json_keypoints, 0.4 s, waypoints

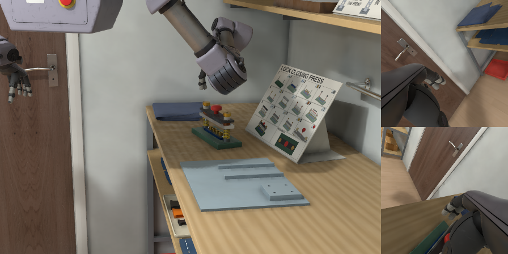R 455 -336 217, 0 0 -100, 56 83 0, 80, tips 15 -1 124, 25 94 126, 5 95 125, -11 40 66, -27 38 59. L 320 340 175, 0 0 -100, -100 0 0, 96, tips 15 12 123, 26 -105 124, 5 -106 125, -16 -106 122, -40 -102 103. Base. Camera -1368 -649 589, 94 20 -27, 21 -98 1
{"right": {"points": [454.7, -336.1, 336.9, 426.7, -377.5, 216.9, 482.9, -294.6, 217.0], "thumb": [14.6, -0.8, 124.4], "index": [24.8, 94.1, 125.6], "middle": [5.0, 94.7, 125.3], "ring": [-11.3, 40.3, 65.8], "little": [-27.1, 37.9, 59.3]}, "left": {"points": [320.0, 339.8, 294.7, 262.1, 340.0, 174.6, 378.1, 339.9, 174.7], "thumb": [15.0, 12.0, 123.1], "index": [25.9, -105.4, 124.4], "middle": [5.0, -106.2, 125.3], "ring": [-16.1, -106.4, 121.7], "little": [-39.7, -102.0, 103.2]}, "base": [0.0, 0.0, 0.000]}

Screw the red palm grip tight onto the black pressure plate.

{"done": true}
